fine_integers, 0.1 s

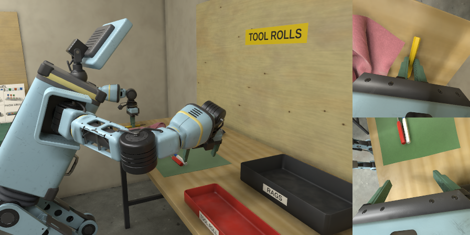R 516 -340 103, 2 47 -88, 100 -1 1, 110. L 478 539 14, -1 0 -100, -4 100 0, 15. Base. Camera 50 -1236 501, 37 90 -24, 92 -39 -2
51615,-34004,10303,-19533,-19497,-5058,11000,47819,53904,1436,704,-31276,22,1490,0,0,0

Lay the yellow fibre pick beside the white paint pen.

51614,-34006,10300,-19533,-19498,-5055,11000,47818,53907,1437,712,-31278,18,985,-20,-21,1
